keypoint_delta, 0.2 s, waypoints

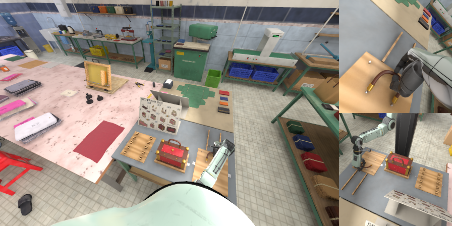R 370 909 414, -8 97 -23, 34 24 91, 0, tips 22 41 129, 25 66 131, 9 53 77, -13 50 69. Base. Head 23 46. Camera 940, 0 72 70, 100 0 0

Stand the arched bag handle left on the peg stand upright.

R495490486508507524511503533t501504499i501496498m500501499r500501499 B500500500
